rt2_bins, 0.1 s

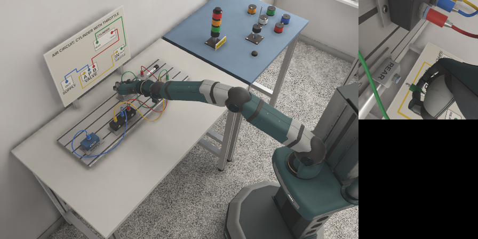R 679 -619 961, 14 -94 -31, 99 15 0, 1, tips 18 35 106, 18 56 108, 7 45 63. Base. Camera 748 518 2095, -18 -59 -79, -96 29 0

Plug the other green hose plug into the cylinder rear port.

0 128 128 127 127 128 128 255 128 128 128 128 128 128 128 128 128 128 128 128
